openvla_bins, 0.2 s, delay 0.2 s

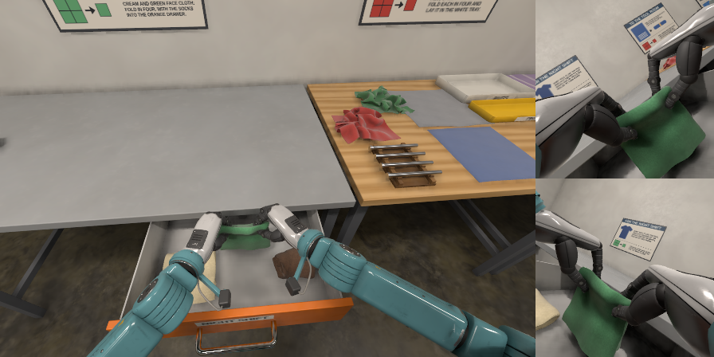R -20 118 573, -57 26 78, -33 -94 8, 4, tips 17 34 125, 21 52 126, 6 52 127. L -105 123 567, 21 14 97, -6 99 -13, 3, tips 16 -33 125, 21 -53 126, 3 -50 126. Base. Head -6 46. Camera 1306, 0 -70 -72

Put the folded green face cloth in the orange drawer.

128 128 129 130 127 128 0 128 128 128 128 128 128 128 128 128 128 128 129 131 128 129 0 128 128 128 128 128 128 128 128 128 128 128 128 128 128
